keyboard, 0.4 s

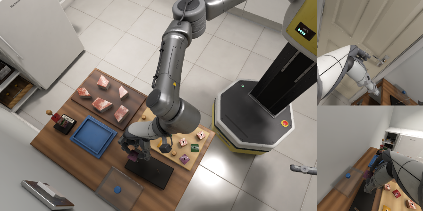R -112 683 138, -21 86 -47, -91 0 41, 14, tips 16 29 122, 18 71 124, 7 48 73, -11 44 65. L 338 594 20, -93 37 -7, -8 -2 100, 104, tips 9 10 133, 25 -112 135, 7 -113 135, -11 -113 131. Camera 834, -4 91 41, 100 5 0

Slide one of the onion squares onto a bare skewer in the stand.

R> f7 w1 x14
